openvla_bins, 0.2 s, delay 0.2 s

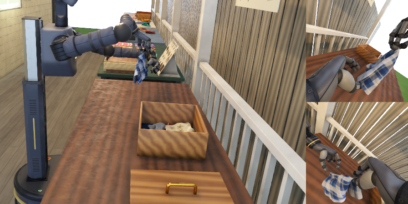R -54 -309 1958, 1 94 34, 99 -5 11, 0, tips 13 38 124, 24 47 125, 7 50 125, -10 42 56, -22 42 51. L -27 -210 2090, -50 63 -60, -84 -17 51, 37, tips 15 -21 125, 23 -73 126, 7 -73 125, -10 -40 66, -22 -39 60. Base. Camera 686, 8 -94 -33

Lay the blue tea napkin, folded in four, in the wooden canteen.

128 128 128 128 128 128 0 128 128 128 128 128 128 128 128 128 128 128 128 128 128 128 124 133 124 128 128 128 98 128 128 128 128 128 128 128 128 128 128 128 128 128 128 128 128 128 128
